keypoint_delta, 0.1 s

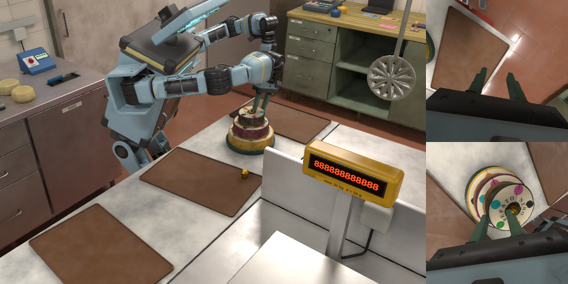R 194 839 1580, -26 95 -17, -79 -31 -53, 39. L 259 791 1935, 0 100 0, 36 0 93, 44. Base. Camera 1003, 0 54 84, 100 1 0

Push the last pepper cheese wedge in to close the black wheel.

R502498500497499499504501503 L500500500 B500500500
